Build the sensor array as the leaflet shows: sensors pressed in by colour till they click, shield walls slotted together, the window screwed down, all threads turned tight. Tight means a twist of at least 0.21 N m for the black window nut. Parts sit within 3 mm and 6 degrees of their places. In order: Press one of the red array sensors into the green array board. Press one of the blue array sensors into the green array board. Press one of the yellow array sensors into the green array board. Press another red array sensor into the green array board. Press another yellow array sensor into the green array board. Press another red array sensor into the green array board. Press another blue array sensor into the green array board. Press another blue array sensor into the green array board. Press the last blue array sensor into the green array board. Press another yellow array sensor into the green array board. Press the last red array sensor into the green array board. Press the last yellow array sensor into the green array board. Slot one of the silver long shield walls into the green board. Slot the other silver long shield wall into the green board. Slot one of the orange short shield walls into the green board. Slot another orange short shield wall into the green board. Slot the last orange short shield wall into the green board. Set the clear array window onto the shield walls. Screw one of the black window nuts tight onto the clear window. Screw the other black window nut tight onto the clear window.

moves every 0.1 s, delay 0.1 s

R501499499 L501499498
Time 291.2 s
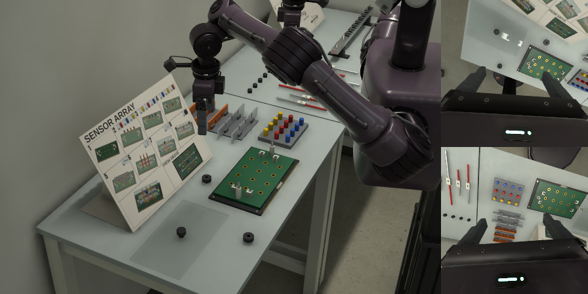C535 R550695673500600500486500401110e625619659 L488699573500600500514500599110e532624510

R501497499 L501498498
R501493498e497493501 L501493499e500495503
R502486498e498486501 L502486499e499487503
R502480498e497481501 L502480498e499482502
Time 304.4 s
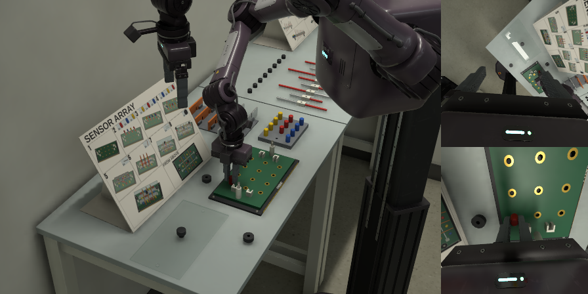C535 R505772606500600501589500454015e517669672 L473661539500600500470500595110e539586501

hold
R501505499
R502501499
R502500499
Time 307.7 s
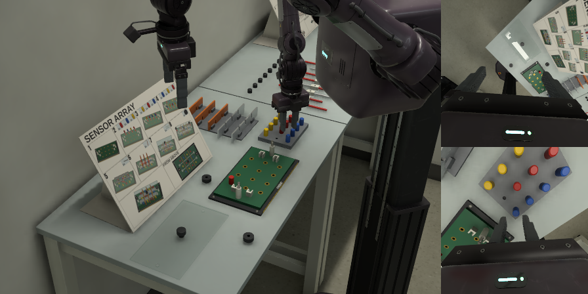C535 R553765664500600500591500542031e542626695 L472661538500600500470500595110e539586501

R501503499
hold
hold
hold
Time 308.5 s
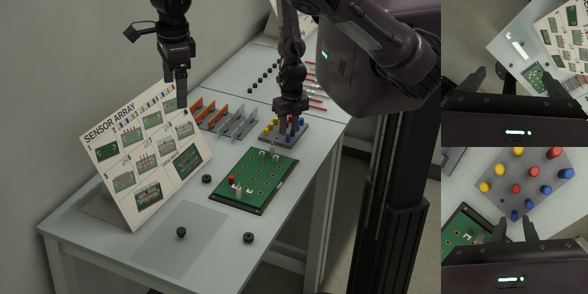C535 R553769664500600500591500542031e541631695 L472661538500600500470500595110e539586501

R502512499
R502507499
hold
R501500500
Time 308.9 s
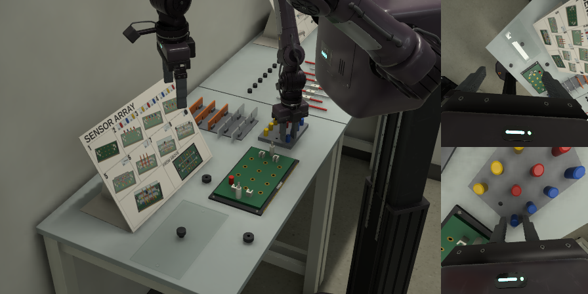C535 R553773664500600500591500542031e540634694 L472661538500600500470500595110e539586501

hold
R501499499500500500470
R501499499
hold
hold
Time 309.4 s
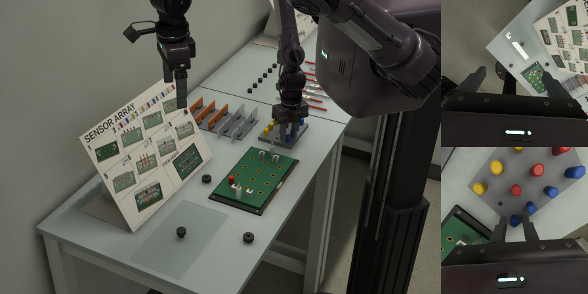C535 R553773664500600500591500542021e540634694 L472661538500600500470500595110e539586501

hold
hold
hold
R501494500
R501486500
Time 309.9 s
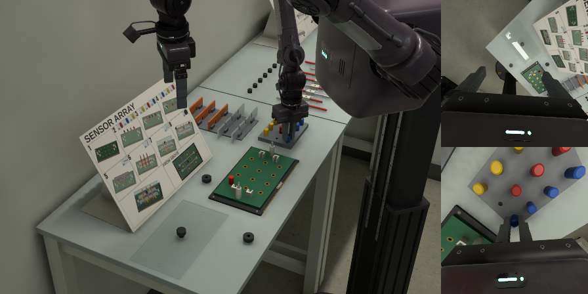C535 R553773664500600500591500542015e540633695 L472661538500600500470500595110e539586501

R502474499
R500466497500501501500
R490466487500507501500
R480472475500513500500
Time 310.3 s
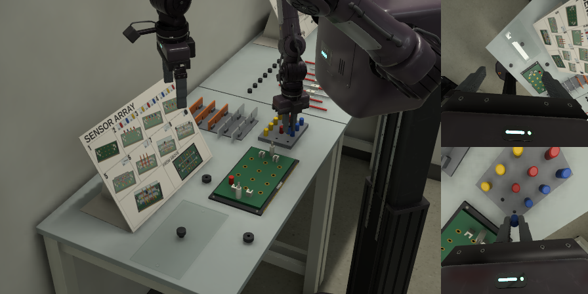C535 R552761663500600500592500540015e543621694 L472661538500600500470500595110e539586501

R473483467500518500500
R468494464500520500500
R466499462500521500500
R467500462500521500500
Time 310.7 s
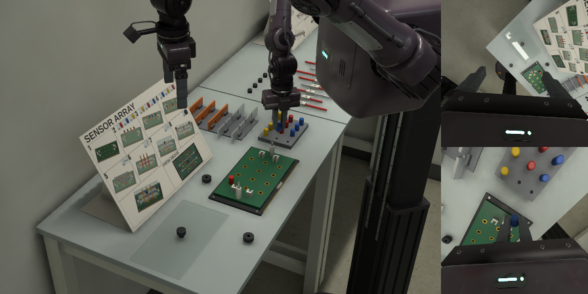C535 R539755649500600500599500514015e542625695 L472661538500600500470500595110e539586501

R467499462500521500500
R468499462500521500500
R468500461500521500500
R468501462501521500500
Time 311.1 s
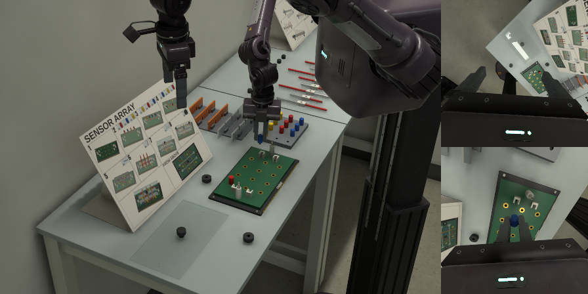C535 R524755632500600500598500482015e533642692 L472661538500600500470500595110e539586501

R470508464501520499500e470541478
R474518469500518500500e472534475
R484526481500511500500e483527481
R495529493500504500500e494520488
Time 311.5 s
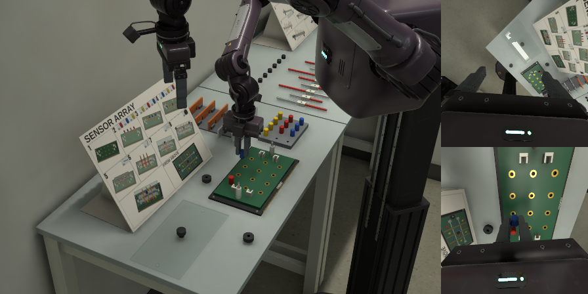C535 R511761617500600500590500456015e522657682 L472661538500600500470500595110e539586501

R502522498
R503511500
R502504500
hold
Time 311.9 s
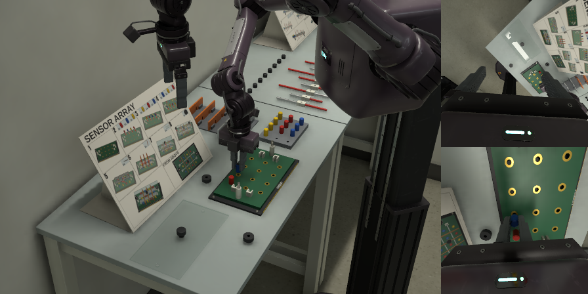C535 R511769617500600500589500454015e522661681 L472661539500600500470500595110e539586501

hold
hold
R501502501
R501504501
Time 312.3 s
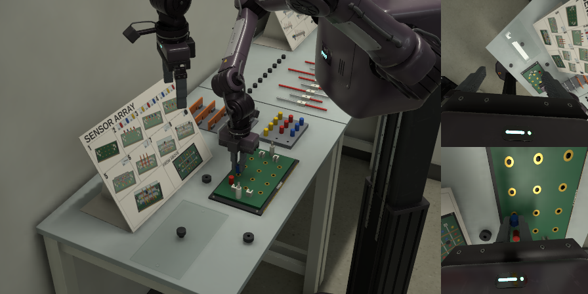C535 R511769616500600500589500454015e522661681 L472661538500600500470500595110e539586501

R502503500
R503501498
R501501498
R499500499
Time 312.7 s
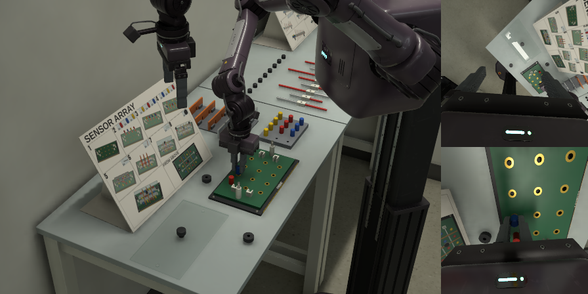C535 R511771617500600500589500454015e522662680 L472661538500600500470500595110e539586501

R499500501
R501500502
R501501501
R501501500
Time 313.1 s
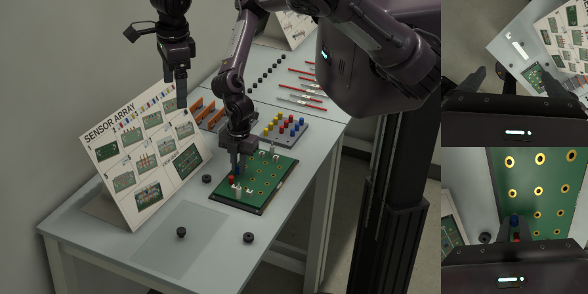C535 R511771617500600500589499454015e523661680 L472661538500600500470500595110e539586501

R501501499
hold
hold
hold
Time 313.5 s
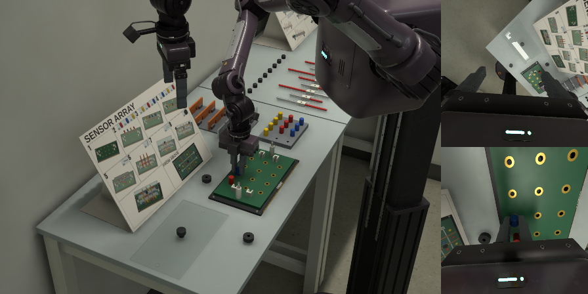C535 R511772617500600500589500454015e522662680 L472661538500600500470500595110e539586501

R501502500
R501505500
R501506500
R501508500
R501509500
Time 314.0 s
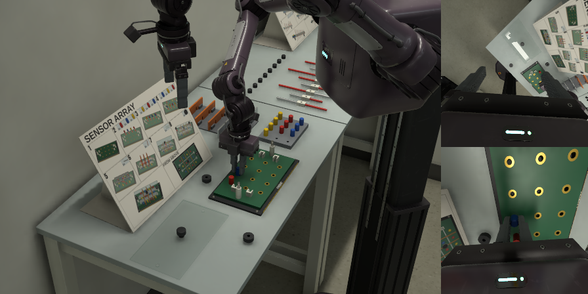C535 R511772617500600500589500454015e522662680 L473661538500600500470500595110e539586501

hold
R501504500
R501500500
R501499500
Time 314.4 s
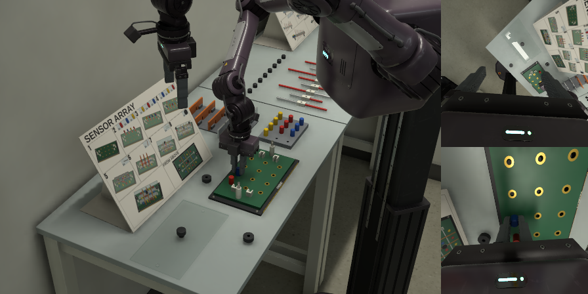C535 R511772617500600500589500454015e523662680 L472661538500600500470500595110e539586502

hold
hold
hold
R501499500500500500516
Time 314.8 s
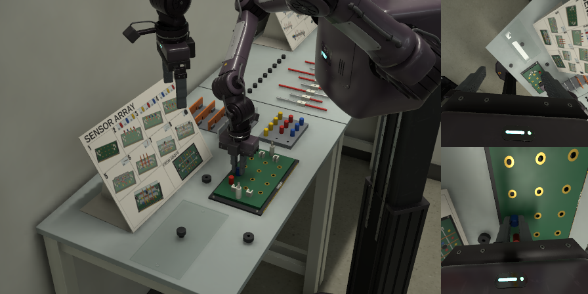C535 R511772617500600500589500454015e523662680 L472661538500600500470500595110e539586501

hold
hold
hold
R501499499
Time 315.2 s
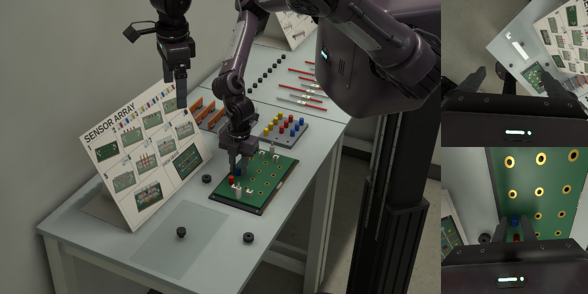C535 R511772617500600500589500454031e523662680 L472661538500600500470500595110e539586501

hold
R501498500
R503490503500499500500
R506482509500496500500
R512484524500488501500
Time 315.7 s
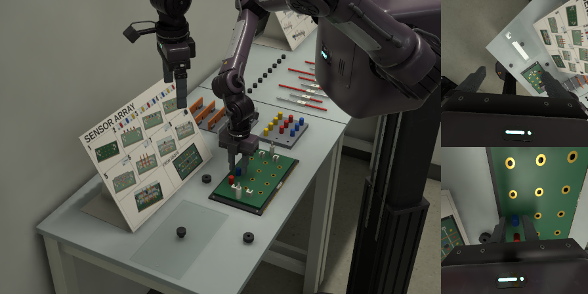C535 R511769618500600500590500456031e524659682 L472661538500600500470500595110e539586501

R518490539500482501500
R523495546500479500500
R523497547500478500500
R523498547500478500500
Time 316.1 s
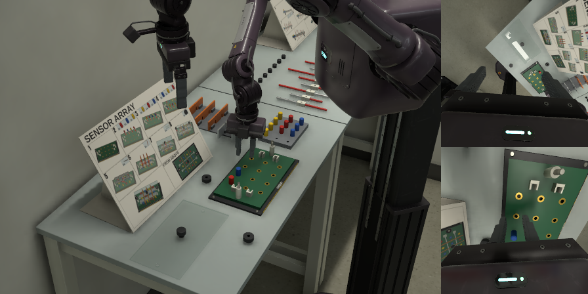C535 R519766635500600500598500482031e533643692 L472661539500600500470500595110e539586501

R521498547500478500500
R521498546500477500500
R522498547500477500500
R522499546500478500500
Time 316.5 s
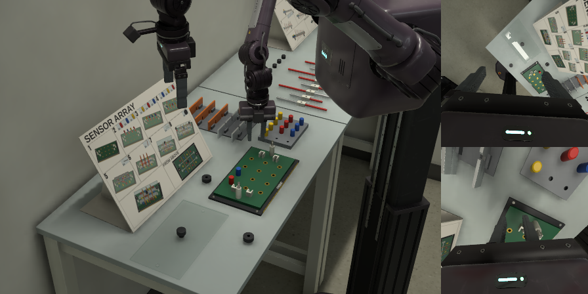C535 R528765656500600500599500516031e540629695 L472661538500600500470500595110e539586501

R520500542500480500500
R515502530500486501500
R509504518500492501500
R505503508500496500500
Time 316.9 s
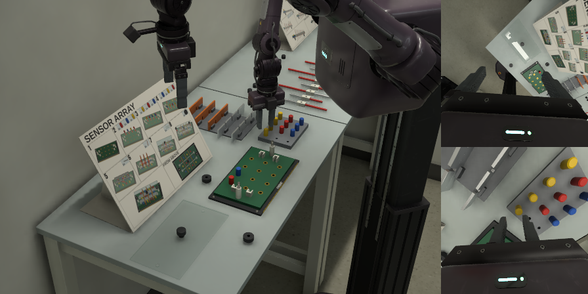C535 R535766672500600500592500540031e542624694 L472661539500600500470500595110e539586501

hold
hold
hold
R501507499
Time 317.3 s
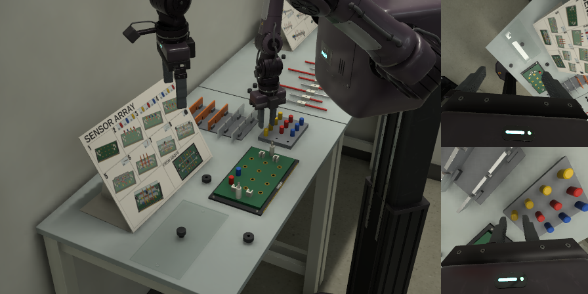C535 R535766674500600500591500542031e542624694 L472661538500600500470500595110e539586501

R501514499
R501515499
R501512500
R501506499
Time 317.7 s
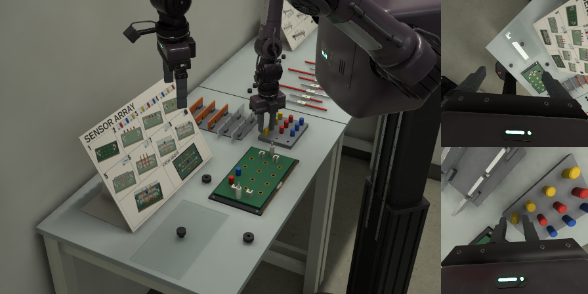C535 R535772673500600499591500542031e540630695 L472661538500600500470500595110e539586501

hold
hold
hold
R501500500500500500470
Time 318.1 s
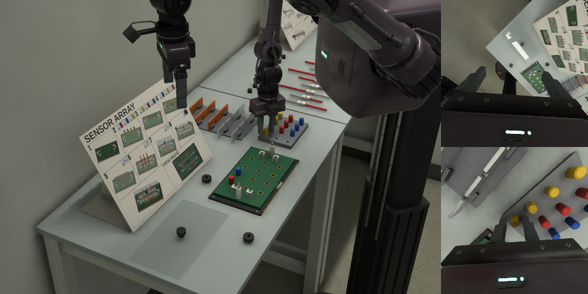C535 R535773673500600500591500542031e540630694 L472661538500600500470500595110e539586501

hold
hold
hold
hold
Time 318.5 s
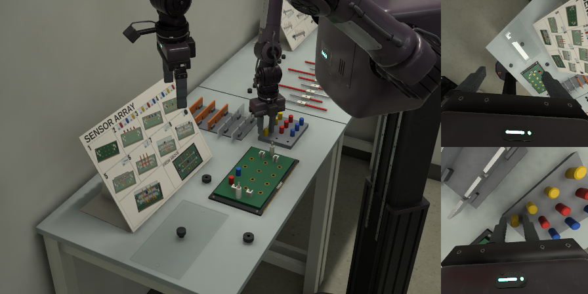C535 R535773673500600500591500542031e540630694 L472661538500600500470500595110e539586501

hold
hold
hold
hold
hold
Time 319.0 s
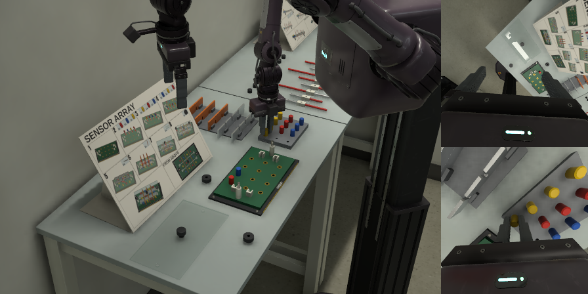C535 R535773673500600500591500542015e540630694 L472661538500600500470500595110e539586501

R502498500
R502493500
R500487497501501500500
R495485486501507500500
